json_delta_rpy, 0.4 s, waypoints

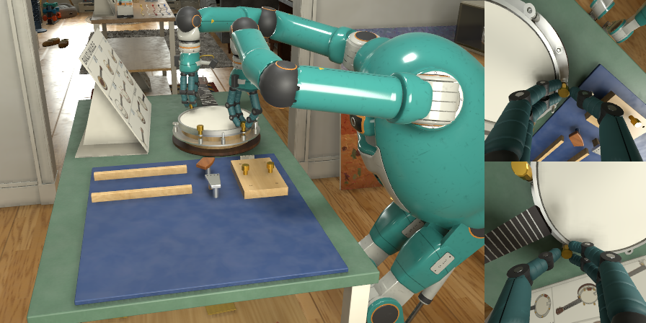R 595 -245 88, 0 0 -100, 29 96 0, 11, tips 0 -15 145, 12 13 146, -12 13 147. L 459 -53 88, 0 0 -100, -65 76 0, 11, tips 0 15 145, 12 -14 147, -12 -13 146. Base. Camera 601 1279 568, -9 -91 -41, -99 10 0

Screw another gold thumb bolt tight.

{"right": {"position": {"x": 1.3, "y": -0.2, "z": 0.3}, "rotation": {"roll": 0.0, "pitch": -0.1, "yaw": 33.4}, "grip": 0.12, "thumb": {"thumb_x": 0.0, "thumb_y": -2.2, "thumb_z": -0.5}, "index": {"index_x": 0.0, "index_y": 2.5, "index_z": 0.0}, "middle": {"middle_x": 0.0, "middle_y": 1.7, "middle_z": -0.4}}, "left": {"position": {"x": -1.3, "y": -1.2, "z": 0.3}, "rotation": {"roll": 0.0, "pitch": -0.1, "yaw": 33.2}, "grip": 0.12, "thumb": {"thumb_x": 0.0, "thumb_y": 1.0, "thumb_z": -0.3}, "index": {"index_x": 0.0, "index_y": -1.1, "index_z": -0.5}, "middle": {"middle_x": 0.0, "middle_y": -2.2, "middle_z": -0.1}}}
